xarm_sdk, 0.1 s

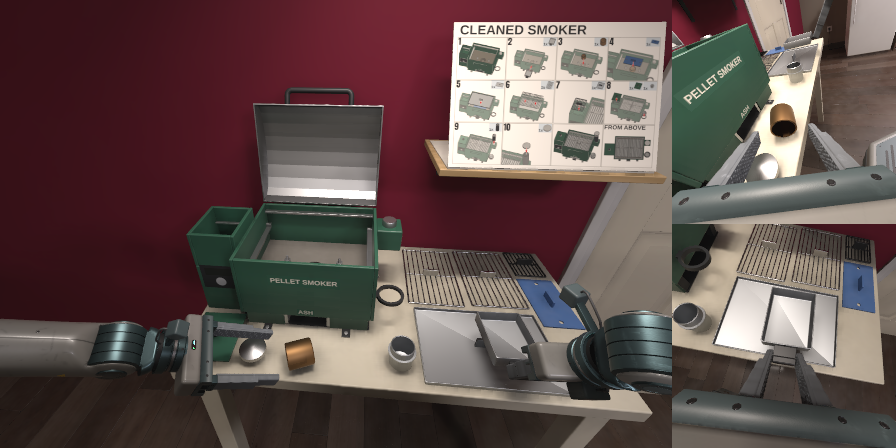R 551 -225 86, 45 10 -89, 22 -98 0, 40. L 479 257 54, 51 -69 -51, -85 -51 -15, 86. Base. Head 15 32. Camera 140 24 612, 82 22 -53, 26 -97 0
right.set_servo_cartesian([550.7, -225.2, 86.2, -179.8, -27.6, 12.4])
right.set_gripper_position(262)
left.set_servo_cartesian([479.4, 257.1, 54.0, -163.4, -57.6, -72.9])
left.set_gripper_position(569)
base.move(0.0, 0.0, 0.0)
head.move(15.1, 32.0)

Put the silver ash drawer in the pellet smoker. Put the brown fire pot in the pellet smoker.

right.set_servo_cartesian([550.7, -225.2, 86.9, -179.7, -27.8, 12.3])
right.set_gripper_position(196)
left.set_servo_cartesian([486.5, 248.9, 47.1, -162.6, -57.6, -72.0])
base.move(0.2, -0.1, 0.0)
